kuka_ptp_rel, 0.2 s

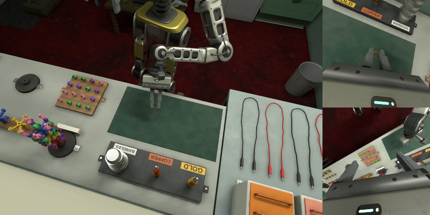R joints 128 4 -96 73 -53 98 -111, 402 35 401, 0 0 -100, 0 100 0, 110. L joints 19 39 -34 119 4 -89 -116, 480 275 81, 64 30 -71, 42 -91 0, 17. Torso joints 466. Base. Camera 799 484 759, -42 -24 -88, -51 86 1

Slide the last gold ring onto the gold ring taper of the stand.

L: PTP_REL {A1 3.76, A2 2.38, A3 3.48, A4 -4.49, A5 5.32, A6 1.80, A7 -2.90}
L: GRIP(0.0)
